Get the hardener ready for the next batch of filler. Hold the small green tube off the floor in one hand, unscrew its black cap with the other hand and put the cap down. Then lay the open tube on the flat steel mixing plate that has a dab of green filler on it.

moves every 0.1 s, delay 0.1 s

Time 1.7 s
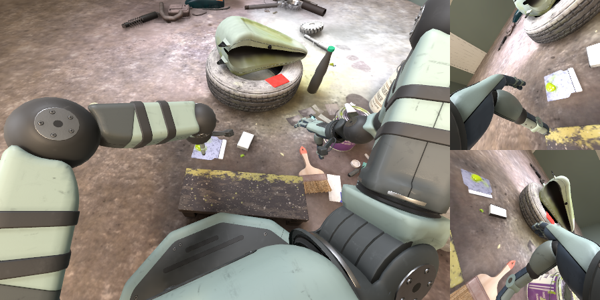C557 R567641349500600500463500593081t513469589i518610590m503611591r489611588e565529313 L474639348500600500537500407081t513510603i520411604m505411605r491467562e443552289

R500500501 L499499499i500501501r500499496
R502503507501504501500 L496497499503503498500t500497501i500506501m500504500
R505506516502509503500 L492495499505507496500t500493501i500510501m500507500
R509509524502514505500 L488492498507510495500t500490501i500511500m500510500
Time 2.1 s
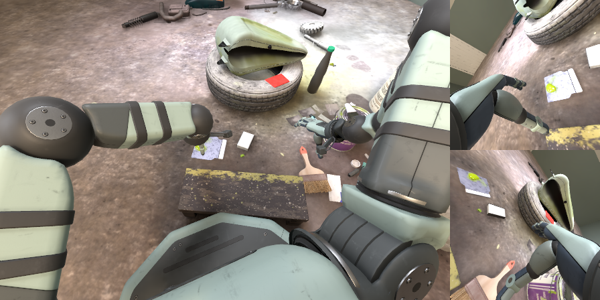C557 R567642351499600501466499594081t513469589i518610590m503611591r489611588e565530313 L473638348502600502534501406081t513509604i520416606m505413605r491466556e441551289

R510512530503517506500 L486490496508512494500t500489500m500511500
R512514532503518505500 L485488495509513492500t500489500i500506499m500511500
R512514531503518505500 L484488493509514492500t500489500i500507500m500511500
R513514531503518506500 L485487492510514493500t500489500i500510500m500511500
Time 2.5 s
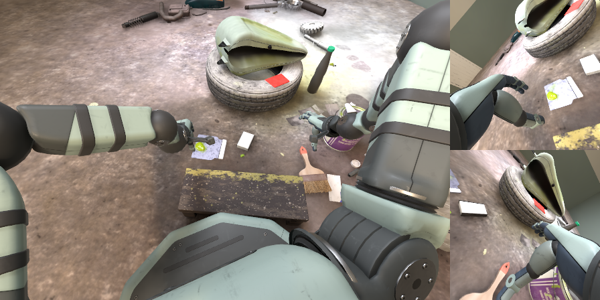C557 R571647364491599505490494599081t513469589i518610590m503611591r489611588e568536317 L467634347512598512518510402058t513496604i520426605m505426605r491466556e425547284

R514514530504518506500 L485486491509513493500t500496500i500502500m500501500
R515514529504518506500 L485485489509513492500t501485499i500507500m500506499r500500498
R515514529503518506500 L485484488509514492500t500499500i500502500m500502500r500500499
R515514528503517505500 L485484486509514493500t500498500i500504500m500505500
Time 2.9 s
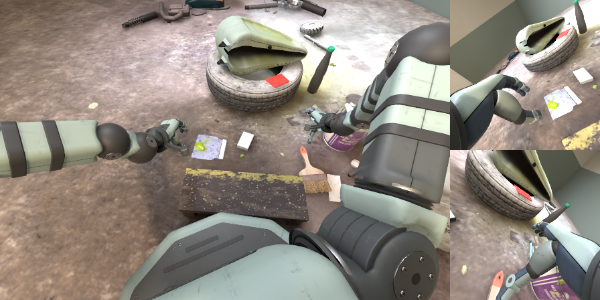C557 R577654377484598513517490598081t513469589i518610590m503611591r489611588e571545320 L462628343526594522501522402039t513484604i520434605m505433605r491466555e406546275

R515514527503518505500 L485483485510514493500t500490498i500507499m500506499
R515514527503518506500 L485483483510514492500t499500500i500501500m500501500r500500501
R516515526503518506500 L484482481509514492500
R517516525503518506500 L483481479509513492500t500506501m500498501
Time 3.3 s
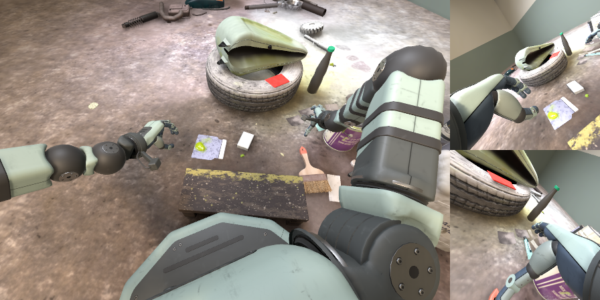C557 R584660389480596521543489590081t513469589i518610590m503611591r489611588e574555323 L456621337540587527485536408030t513480604i520438605m505437605r491466555e390550262

R517515524504518505500 L482481479510513493500i500499500
R517515524504518505500 L482482477510514493500e477516463
R517517524503518506500 L481481475509514493500e481515463
R518522524503517506500 L481481474509514493500e484513463
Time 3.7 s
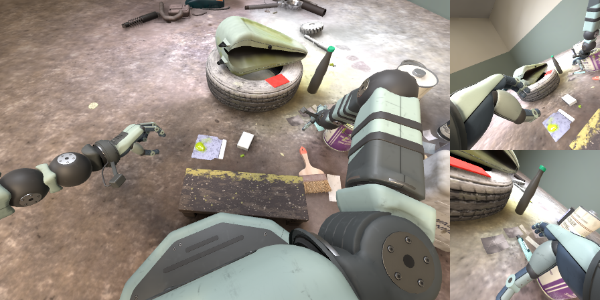C557 R591667399479593531565490575081t513469589i518610590m503611591r489611588e574567325 L449613327555578530472550418036t513485605i520436605m505436605r491466556e379556246

R519527524503515505500 L481481474509513493500
R516527519502510503500 L483485478507511494500
R512522513501506501500 L488489483505508495500
R506512507 L494494491
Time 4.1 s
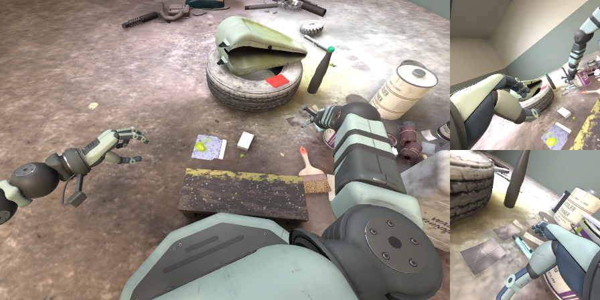C557 R599678408479591537579493561081t513469589i518610590m503611591r489611588e571587325 L442606318566569528464562430037t513485605i520436605m505436605r491466556e374560231

L498498497501502499500
R500498500501500500500 L499499499500501500500
hold
hold
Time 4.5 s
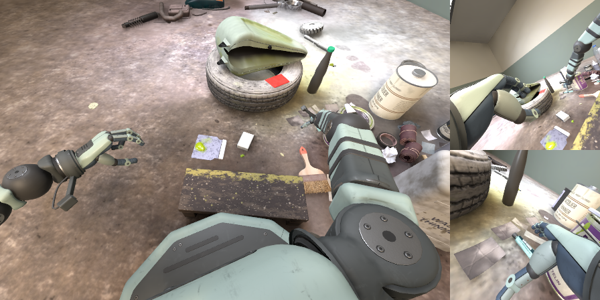C557 R599680409480590538580493560081t513469589i518610590m503611591r489611588e570595324 L441605316568568527463564432037t513485605i520436605m505436605r491466556e373561229

hold
R500499500
R500501500 L501502500
R500507500e500509500 L500508500e500508501
